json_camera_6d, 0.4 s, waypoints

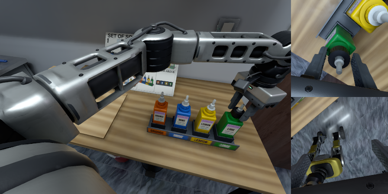R 331 16 20, 0 74 67, 80 40 -45, 110. L 306 48 418, 0 74 67, -19 -66 73, 44. Base. Head 37 42. Camera 469, 0 -74 -67
{"right": {"position": [0.331, 0.016, 0.020], "rotation": [0.602, -0.536, 0.592, 0.799, 0.404, -0.446], "gripper": 0.110}, "left": {"position": [0.306, 0.048, 0.418], "rotation": [-0.981, 0.131, -0.143, -0.194, -0.659, 0.727], "gripper": 0.044}, "base": [0.000, 0.000, 0.000], "head": [0.645, 0.735]}

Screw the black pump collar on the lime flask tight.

{"right": {"position": [0.331, 0.015, 0.020], "rotation": [0.602, -0.536, 0.592, 0.799, 0.404, -0.446], "gripper": 0.110}, "left": {"position": [0.306, 0.048, 0.418], "rotation": [-0.479, 0.588, -0.651, -0.878, -0.322, 0.355], "gripper": 0.044}, "base": [0.000, 0.000, 0.000], "head": [0.643, 0.733]}
